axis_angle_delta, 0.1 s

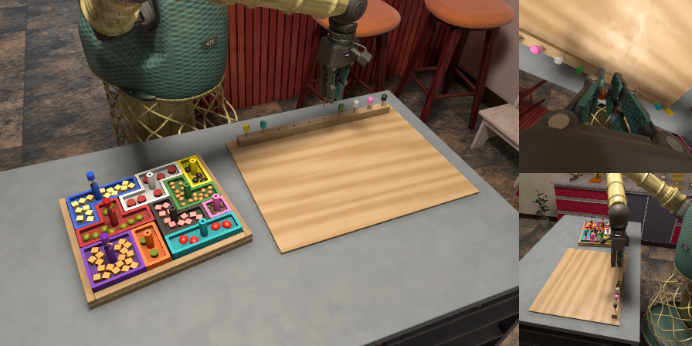R 614 46 137, -3 1 -100, -26 -97 0, 14. Base. Camera 1127 -777 748, -49 53 -69, 73 69 2

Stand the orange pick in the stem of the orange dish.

position: 0.2 -4.7 2.2; rotation: -0.08 0.25 0.97 1.1; gripper: 0.6
base: 0.0 0.0 0.0
